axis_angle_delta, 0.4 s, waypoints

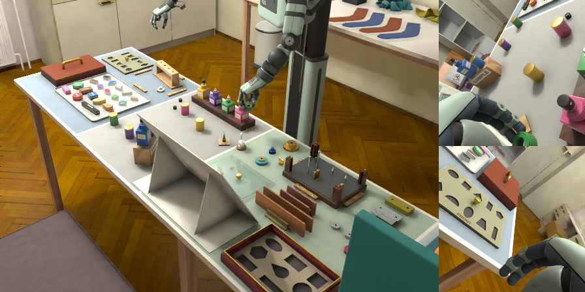R 473 -486 116, 9 -2 -100, 99 -8 9, 24, tips 12 21 105, 20 57 106, 5 58 106, -8 34 55. L 448 436 117, 0 1 -100, -99 15 0, 17, tips 12 -23 104, 20 -52 105, 5 -53 105, -8 -34 49. Base. Camera 1173 1754 942, -35 -75 -56, -91 42 0

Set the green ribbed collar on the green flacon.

right position: 0.0 0.0 0.0; rotation: 0.98 0.12 0.17 0.1; gripper: 2.5; thumb: 0.0 0.0 0.0; middle: 0.0 0.0 0.0; ring: 0.0 0.0 0.0
left position: 0.6 -7.2 2.7; rotation: -0.02 0.01 1.00 16.5; gripper: 0.2; thumb: 0.1 -1.6 -0.5; index: -0.1 0.8 -0.3; middle: 0.0 0.8 -0.3; ring: 0.0 -0.1 -0.1
base: 0.0 0.0 0.0
